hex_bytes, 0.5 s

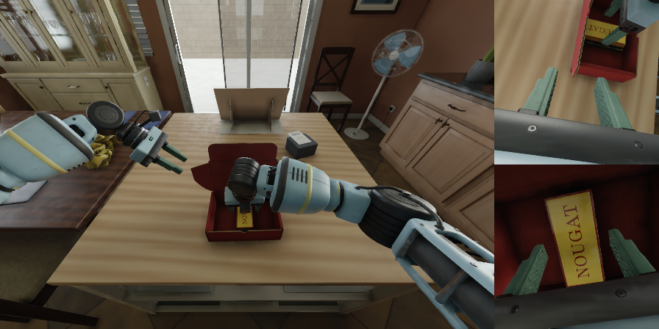R -9 488 319, -1 97 22, 100 0 7, 75. L -208 343 384, 67 74 3, 3 2 -100, 45. Base. Head 0 42. Camera 558, 0 67 74, 100 0 0

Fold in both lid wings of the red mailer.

86A85E48D99D8B84045B5800800800800800800961800800800800800
